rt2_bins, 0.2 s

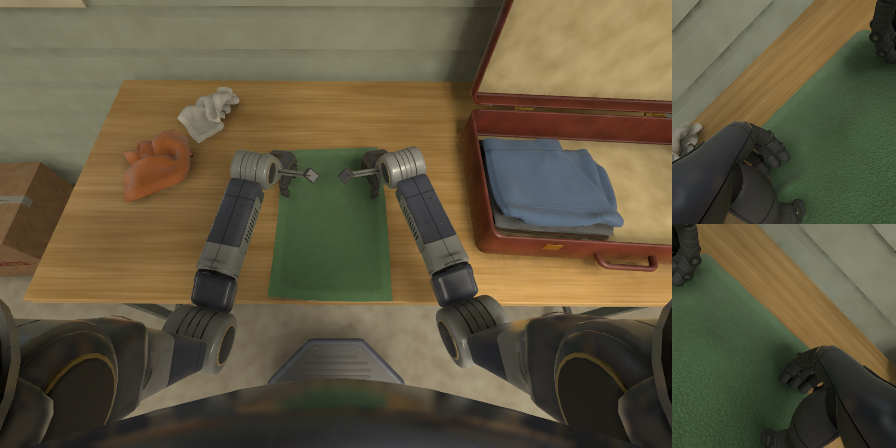R 561 -89 818, -1 0 -100, 99 17 -1, 56, tips 15 11 125, 21 82 125, 4 82 125, -13 83 122, -28 85 110. L 560 122 818, 0 0 -100, -99 13 0, 46, tips 16 -16 124, 21 -77 125, 4 -77 125, -13 -76 122, -28 -78 110. Base. Head 0 63. Camera 96 0 1496, 45 0 -89, 0 -100 0

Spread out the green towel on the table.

0 137 128 128 128 126 127 104 128 128 128 128 128 128 128 128 128 128 128 128 128 128 128 138 128 127 126 129 126 146 128 128 128 128 129 128 128 130 128 128 131 128 128 131 128 128 128 128 128 128
